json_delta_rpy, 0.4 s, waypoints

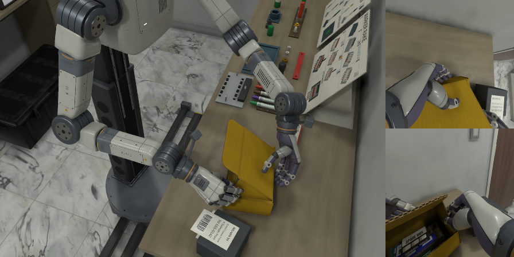R 546 -235 107, 56 53 -63, 80 -55 24, 2, tips 16 35 125, 23 55 127, 5 48 123, -12 46 120, -28 49 109. L 621 -130 102, -25 -82 -52, -70 -22 68, 61, tips 15 -9 124, 21 -84 125, 4 -84 125, -13 -85 122, -28 -87 109. Base. Camera 720 -780 986, -34 58 -74, 86 51 0

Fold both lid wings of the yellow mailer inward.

{"right": {"position": {"x": -1.7, "y": -1.0, "z": -2.0}, "rotation": {"roll": -0.3, "pitch": 0.9, "yaw": 0.4}, "grip": 0.03, "thumb": {"thumb_x": 0.1, "thumb_y": -2.3, "thumb_z": 0.1}, "index": {"index_x": 0.0, "index_y": 1.9, "index_z": -0.1}, "middle": {"middle_x": 0.0, "middle_y": 2.0, "middle_z": 0.0}, "ring": {"ring_x": 0.0, "ring_y": 2.0, "ring_z": 0.0}, "little": {"little_x": 0.0, "little_y": 2.0, "little_z": 0.0}}, "left": {"position": {"x": -6.1, "y": 10.3, "z": 0.0}, "rotation": {"roll": 0.0, "pitch": 0.0, "yaw": 2.0}, "grip": 0.64, "thumb": {"thumb_x": 0.7, "thumb_y": -0.1, "thumb_z": -0.8}, "middle": {"middle_x": 0.1, "middle_y": 0.2, "middle_z": -0.4}, "ring": {"ring_x": 0.1, "ring_y": -0.2, "ring_z": 0.2}, "little": {"little_x": 0.1, "little_y": 0.0, "little_z": 0.0}}, "base": {"forward": 0.0, "left": 0.1, "turn_left": 0.0}}
